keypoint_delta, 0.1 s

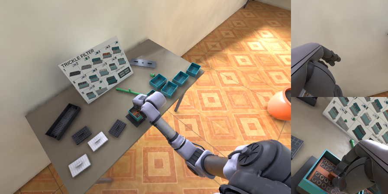R -41 722 374, -2 100 0, -75 -1 67, 0, tips 15 39 124, 21 54 126, 5 53 125, -12 43 55, -28 40 51. L -530 506 -125, -36 93 5, 83 34 -45, 96, tips 15 12 123, 26 -105 124, 5 -106 125, -16 -106 122, -40 -102 103. Base. Head -46 57. Camera 1577, 0 84 54, 100 0 0

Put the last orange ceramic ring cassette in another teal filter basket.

R501503499t505532483i498480491m500484491r500500500l500500500 L500500500 B500500500
